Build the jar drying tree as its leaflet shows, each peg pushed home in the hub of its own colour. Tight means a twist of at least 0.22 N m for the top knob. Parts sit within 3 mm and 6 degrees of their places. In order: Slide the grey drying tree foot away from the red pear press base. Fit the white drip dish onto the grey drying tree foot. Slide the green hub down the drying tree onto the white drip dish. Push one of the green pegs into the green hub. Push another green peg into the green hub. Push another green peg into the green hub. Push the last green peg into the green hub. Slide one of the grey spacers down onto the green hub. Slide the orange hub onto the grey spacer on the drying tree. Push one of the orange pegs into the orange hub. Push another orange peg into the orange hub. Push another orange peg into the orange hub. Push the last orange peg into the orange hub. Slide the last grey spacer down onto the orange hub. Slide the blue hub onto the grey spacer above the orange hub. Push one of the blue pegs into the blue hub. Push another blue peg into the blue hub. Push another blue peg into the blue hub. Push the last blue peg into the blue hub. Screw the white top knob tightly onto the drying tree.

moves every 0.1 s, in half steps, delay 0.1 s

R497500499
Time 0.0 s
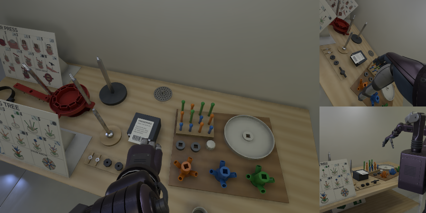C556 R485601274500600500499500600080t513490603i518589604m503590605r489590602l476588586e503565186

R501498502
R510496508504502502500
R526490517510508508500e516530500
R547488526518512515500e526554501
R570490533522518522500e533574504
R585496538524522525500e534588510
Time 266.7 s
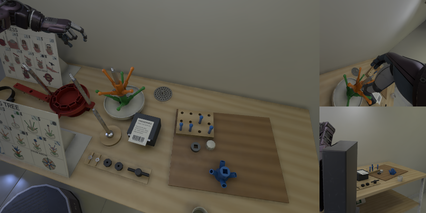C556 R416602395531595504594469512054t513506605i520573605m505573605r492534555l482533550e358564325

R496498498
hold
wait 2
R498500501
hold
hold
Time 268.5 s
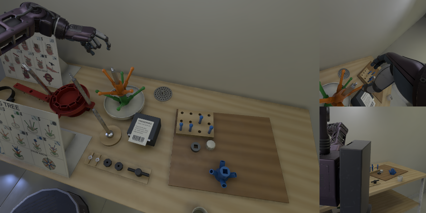C556 R445602378531595502595469506054t513506605i520573605m505573605r492534555l482533550e379565314

B449459473
B447456472
B446455471
B447456471
B447457471
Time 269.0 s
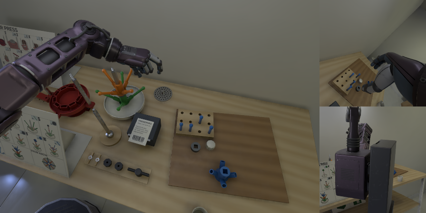C556 R491602346531595499595469496054t513506605i520573605m505573605r492534555l482533550e417564289

B451460474
B455463476
B460467478
B465471481
B471476485
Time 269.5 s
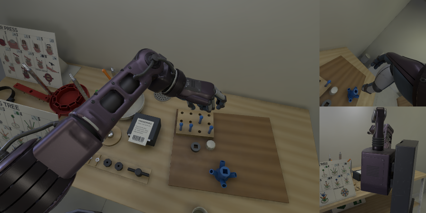C556 R528602313530595496594469487054t513506605i520573605m505573605r492534555l482533550e451564263

B479482488
B487488492
B494495497
hold
hold
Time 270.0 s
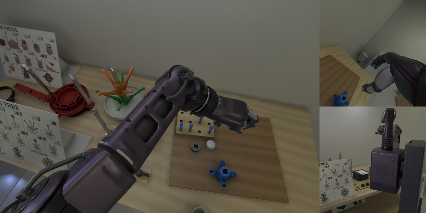C556 R540602301530595496594469484054t513506605i520573605m505573605r492534555l482533550e464564251

hold
hold
R496522502506502502500
R490544507512504501500
R486570515519506502500
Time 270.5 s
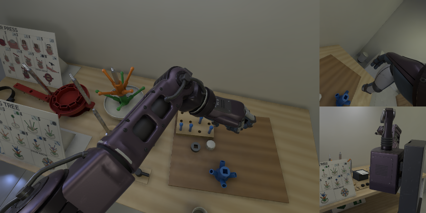C556 R539605302530595498594470483054t513506605i520573605m505573605r492534555l482533550e464565251

R485588516525508503500
R484600518528510503500
R483602520528510503500e516540505
R483602520528510503500e514544508
R481602518528510503500
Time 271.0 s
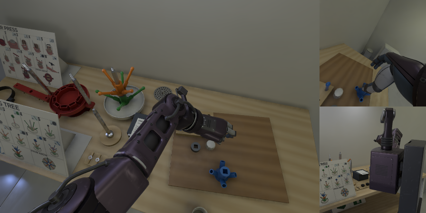C556 R536628307528595516593478470054t513506605i519573605m505573605r492534555l482533550e468572250

R481602518528510503500
R483602520528510503500
R483602520528510503500
R482602521529510504500
R483600520528508503500
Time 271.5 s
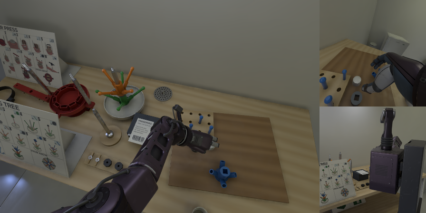C556 R532655314528589536590489457054t513506605i519573605m505573605r492534555l482533550e472588251

R486592515525508504500
R487574510520508503500
R488552509514506501500
R494524505508502499500
R494508501
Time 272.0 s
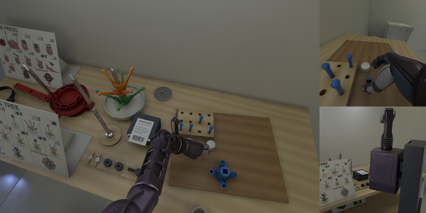C556 R529674318528582549587500451054t513506605i519573605m505573605r492534555l482533550e472615248

hold
hold
hold
R498522499
R500544497
R498550499
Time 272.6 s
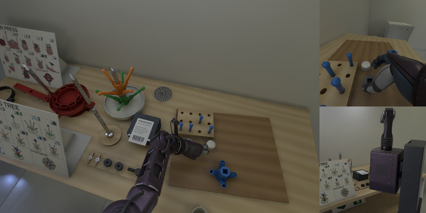C556 R529675318528582550587500451054t513506605i519573605m505573605r492534555l482533550e472618248

R497540500
R496524499
hold
hold
R498500499t500506500i500493500m500494500
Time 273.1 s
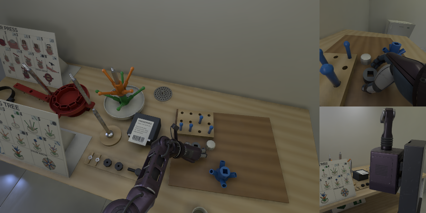C556 R529684318528582550587500451054t513506605i519573605m506573605r492534555l482533550e469626249

Rt500512500i500487500m500488500
Rt500512500
Rt500511500i500488500m499488500
Rt500498500i500501500m499488500
Rt500504499i500498500m499499500
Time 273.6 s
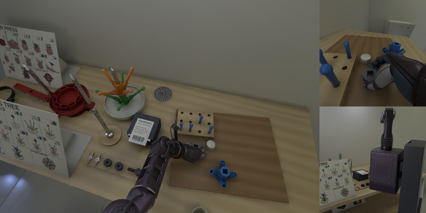C556 R529684317529582550587500451035t512514605i520562606m506562605r492534555l482533550e469626249

Rt501514497i499495498m500497498r500500498l501500498
Rt502524494i499491498m499495497
Ri499491498r500500497
Rt502522495i499488498m499490498l501500498
Rm500490497r500500498
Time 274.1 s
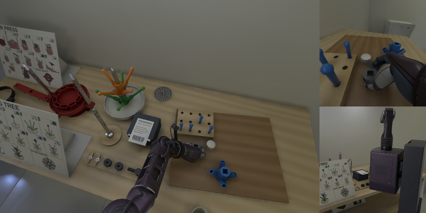C556 R529684318528582550587500451033t513516604i520562605m505562605r492534553l482533548e469626249

Rr500500498l500500498
Rr500500498l500500498
Rt501518496i499490498m499492498r500500498
R498486499t502522495i499489498m499491498r500500498l500500498
R496464499500498500500r500500498
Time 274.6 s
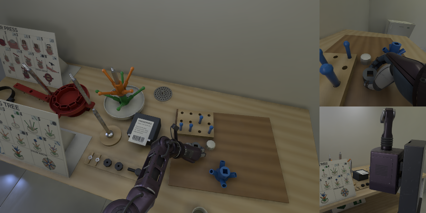C556 R529684318528582550587500451033t512515604i520561605m506562605r492534550l482533545e469626249

R488440503500492500500t501518496i499490498m500492498r500501498l500501498
R474428508500486500500t501515497i499491498m500493498
R459424515500478500500t501517497i499490498m500492498
R443422523500472500500t502519495i499489497m500491497r500501499l500501500e493314550
R428418526499468502500t502522495i498488497m499490497e477340540
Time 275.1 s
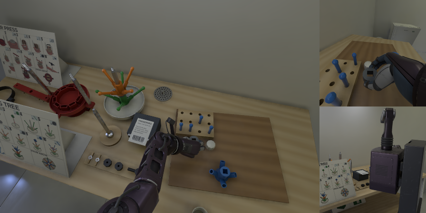C556 R524669320523581553592499461034t512515605i520562606m506562605r492535548l482534543e474606248

R433410520500468503500l500501500e484388495
R436412515499468502500r499501499e493424470
R437412518499466502500m500491497e495438464
R436412522499464502500
R435412524500464500500
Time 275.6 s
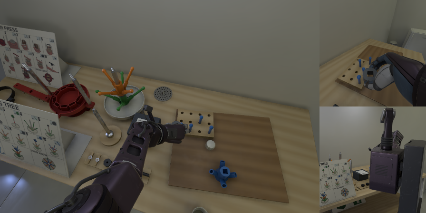C556 R506647326506582557599500489033t512515605i519561605m505561605r491536547l482535543e470577249

R435412524500466500500
R435412524500466500500
R434414525502466501500e464434491
R434414525502464501500
R434414525500464500500
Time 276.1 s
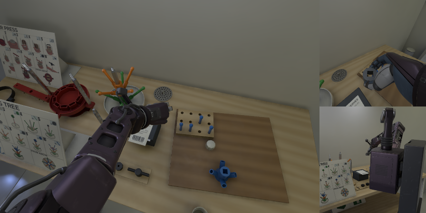C556 R490625332489582557598500519033t512515605i519561605m505561605r491536547l482535543e463559244

R434412525500466500500e467456488
R434414525500466500500e482474481
R435416524500466500500e497492478
R435416524500466500500e510506480
R435416524500466500500e520518487
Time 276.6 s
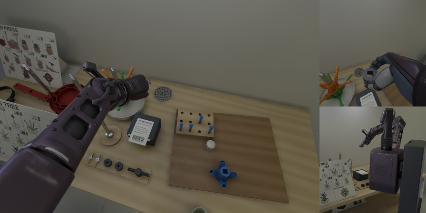C556 R473604338473582551588500548033t512515605i519561605m505561605r491536547l482535543e456549241

R438420523500466500500e521522496
R450436517500472500500
R463456513499480502500
R480474507
R490490503502496501500t501516496i500492498m500494498
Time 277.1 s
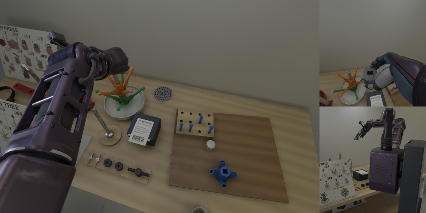C556 R460587343461582543575500567033t512515605i519561605m505561605r491536547l482535543e459552240

Rt501515497
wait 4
R498500499
hold
hold
R497500500
hold
hold
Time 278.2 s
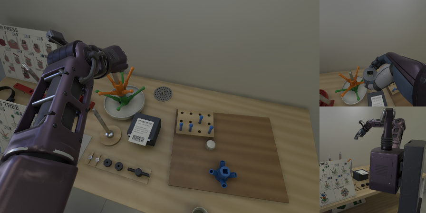C556 R460587343461581543574500567034t512515604i520561605m505562605r491536547l482535543e459553240

B502497500
B509488500
B519475500
B527465500
B529462500
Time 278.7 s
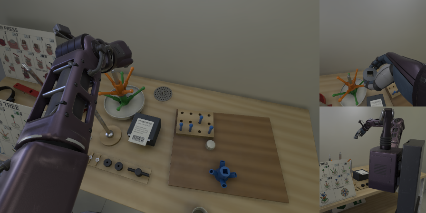C556 R464586348461581543574499567034t512515604i520561605m505562605r491536547l482535543e464553245

B525467500
B517478500
hold
hold
hold
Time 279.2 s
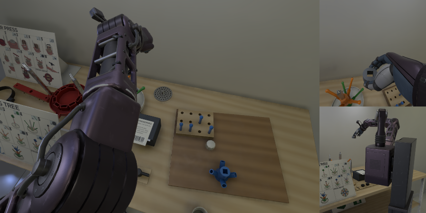C556 R475587362461581543574500567034t512515604i520561605m505562605r491536547l482535543e475553258

R501500498
hold
hold
hold
hold
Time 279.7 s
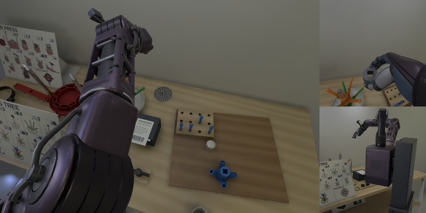C556 R475587361461581543574500567034t512515604i520561605m505562605r491536547l482535543e475553258

hold
hold
R482516511500490500500
R461532526500480500500
R443552540498470499500
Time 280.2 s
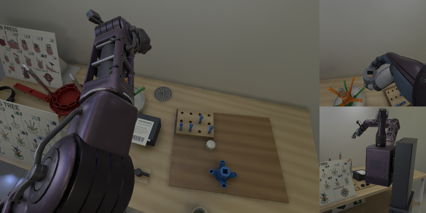C556 R473589362459581541571500571034t512515604i520561605m505562605r491536547l482535543e475554259

R431562549500464497500
R425568554501460498500t502518496i498491498m500492497
R425568554500460500500t502520495i498489498m500491497
R426570552500460500500t502522495m500490497
R433570547500462500500
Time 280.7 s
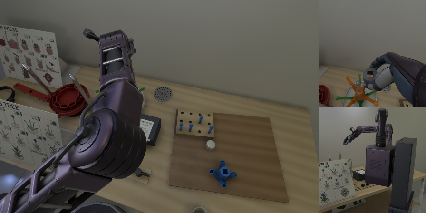C556 R455605375449582525545500589034t512515604i519561605m506561605r491536547l482535543e477564274

R452564531502474501500
R475552514503488500500
R490530503503496500500
Rt502519496i499490498m500492498
Rt501515497i499492498m500494498
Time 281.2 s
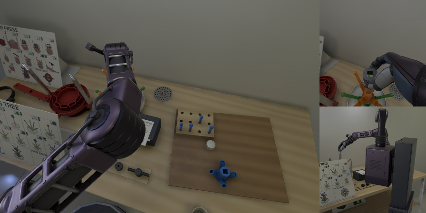C556 R447618380446582517530500595033t512515604i519561605m506561605r491536547l482535543e475573285

hold
hold
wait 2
R498498496
hold
hold
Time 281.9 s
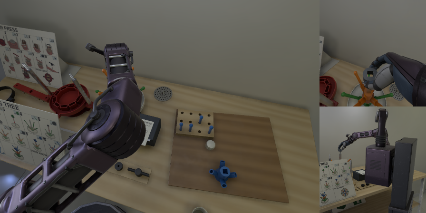C556 R447618380446582517530500595034t512515604i519562605m506562605r491536547l482535543e475573284

hold
R498500499
R497504498
R498510496
R498512496
R498512499
R498510499
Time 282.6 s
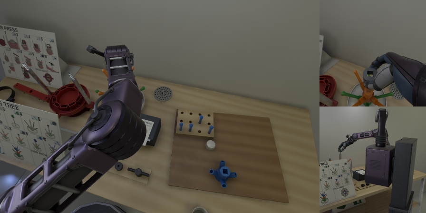C556 R447620380446582517530500595034t512515604i519562605m506562605r491536547l482535543e475574284

R498510499
R497510498
R497510498
R497510498
R497512498
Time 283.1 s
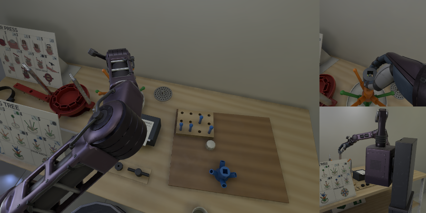C556 R447623380446582517530500595034t512515604i519562605m506562605r491536547l482535543e476575285

R498512499
R498510499
R498510499
R498512496
R498510496
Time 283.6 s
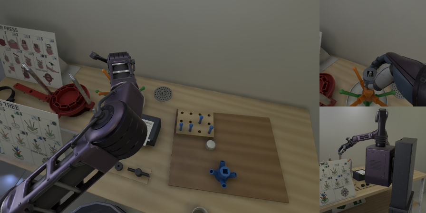C556 R447626380446582517530500595034t512515604i519562605m506562605r491536547l482535543e476576286

hold
hold
hold
R498514499
R498530499502502501500
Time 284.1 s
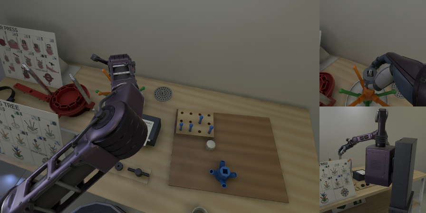C556 R447628380446582517530500595034t512515604i519562605m506562605r491536547l482535543e476576286

R498550499502508501500
R497562498500512500500
R497558498500512500500
R498544496500510500500
R498524496
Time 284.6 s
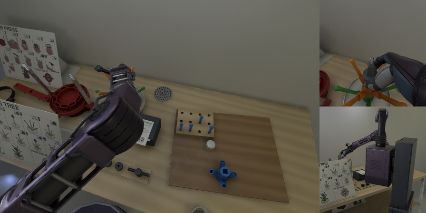C556 R447640380447582521536500593034t512515604i519562605m506562605r491536547l482535543e473576289

Rt501517497i500491499m499492498
Rt502518496i500490499m499491498
Rt502521495i499489498m499490497
Rt502515497i499491498m500492498
Rt501507499i499496499m500496499
Rt500501500i501500500m500501500
Rt500498500i500502500m500502500
Rt500496500i500504500m500504500
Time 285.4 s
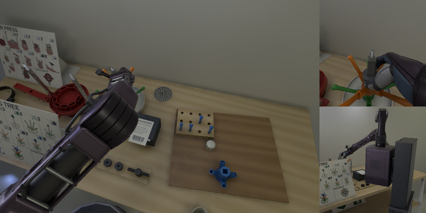C556 R447643380447582522538500592036t512514604i520563605m506563605r491536547l482535543e471575291

hold
Ri500503500
Ri500502500r500499503l501498502
Rt501500500l500499502
R506488495t501493500i500507500m500508500r500498506l500498505
R518466489i500507500l500499503e522502474
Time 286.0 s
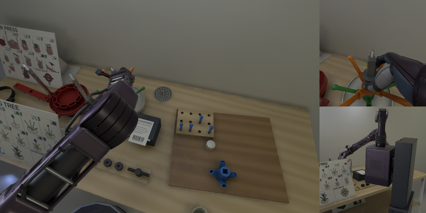C556 R447643380447582522538500592043t512511604i520567605m506566605r491535549l482534544e471575291

R536440482t500498500i500502500m500503500r500500503e536504452
R552418474500500503500r500500503l501500501e547512437
R563410469501500506500r500500502l501500501
R564408468502500507500
R557420470504502508500r500500501l500500501
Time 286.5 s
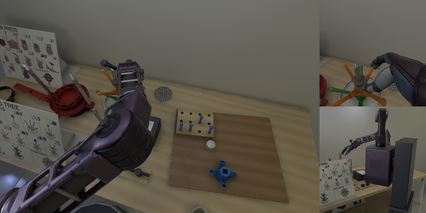C556 R457628376446581523539500592051t513507604i520571606m506571605r491534554l482533548e480577279

R543438475502502507500l500500502
R526464485
R510482493
R501494498500500500500
hold
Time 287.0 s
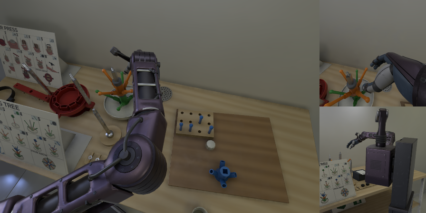C556 R467614371443578525540500592050t513508604i520571606m506571605r491534555l482533550e485581271

hold
B500500499
B500499493
B500498480
B499496465
B499495452
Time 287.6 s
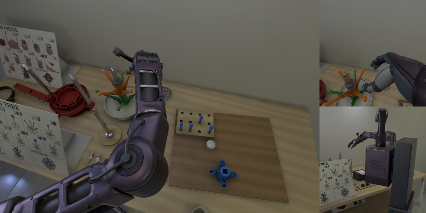C556 R471614369443578526542500591050t513508604i520571606m506571605r491534555l482533550e487581268

B499493441
B499493433
B499492428
B499492426
B499492427
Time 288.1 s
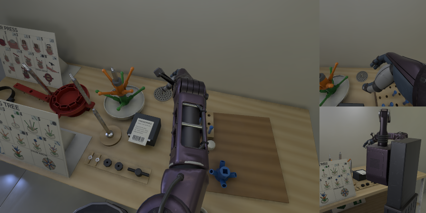C556 R506614345450578538561500579050t513508604i520571606m506571605r491534555l482533550e498581243

B499493432
B499493439
B499494451
B499496462
B499498476
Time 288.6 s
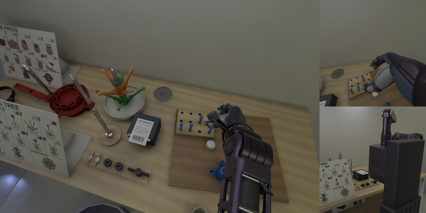C556 R536614311461578549578500563050t513508604i520571606m506571605r491534555l482533550e505581214

hold
hold
hold
hold
hold
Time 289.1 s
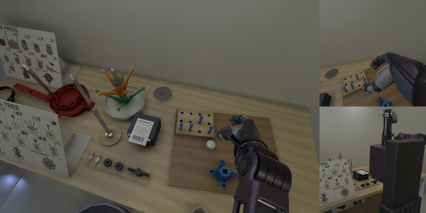C556 R540614304463578550580500559050t513508604i520571606m506571605r491534555l482533550e505581209

hold
hold
R503520494
R508546485502500502500
R515572476504500502500
R519586472506500503500
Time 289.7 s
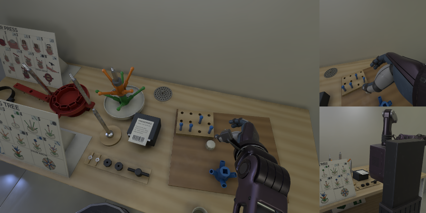C556 R541619303462578551580500560050t513508604i520571606m506571605r491534555l482533550e506585208

R519596470506500503500e504610478
R519600470506500505500e496620485
R520604466504502504500
R519600470504500502500
R520598468504500502500
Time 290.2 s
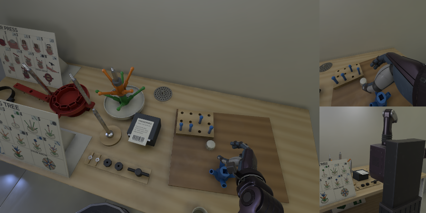C556 R547643296460574554580500559050t513508604i520571606m506571605r491534555l482533550e506610204

R517588472506500503500
R513572477
R510552485502502502500
R505524492
R498508498500500500500
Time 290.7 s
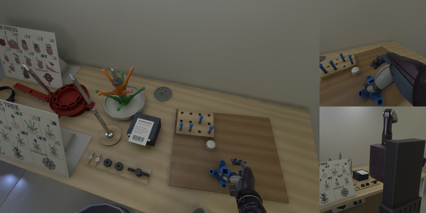C556 R552663289458571557581500559050t513508604i520571606m506571605r491534555l482533550e502627205

hold
hold
hold
R498524500
R498548500
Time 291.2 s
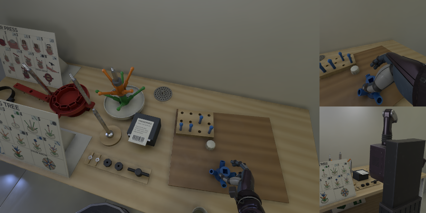C556 R552665289458571557580500559050t513508604i520571606m506571605r491534555l482533550e501628206

R498556502
R498546502
R496528502
hold
hold
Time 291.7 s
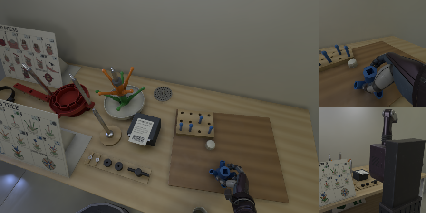C556 R551676289458571557580500559050t513508604i520571606m506571605r491534555l482533550e499635210

Rt500506500i500494500m500494500
Rt500512500i500488500m500488500
Rt500512500i500488500m500488500
Rt500511500i500487500m500488500
Rt500499500i500499500m499500500
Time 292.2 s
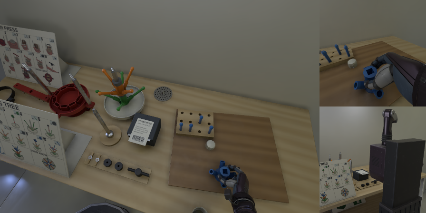C556 R552676289458571557581500559032t513516605i520560606m506561606r491534555l482533550e499635210

Rt501511497i499495498m499496498r500500499l500500499
Rt502523493i498491497m499492496r500500497l500500498
Rt503531490i498486496m500487495l501500498
Rt503528490l501500498
Rt503529490i498484495m500485495r500500498l501501498
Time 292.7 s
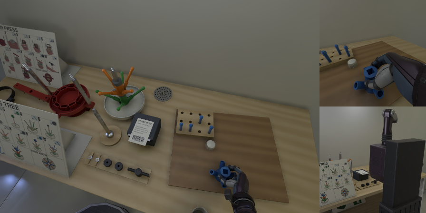C556 R552676289458571557581500559029t513518604i520559605m505561605r491534553l482533548e499635210

Rr500500498
Rt502521495i498488497m499488497r500500498l500500498
Rt502520494r500500498l500500498
Rr500500498
Rm500489496r500501498l500500498 E508500
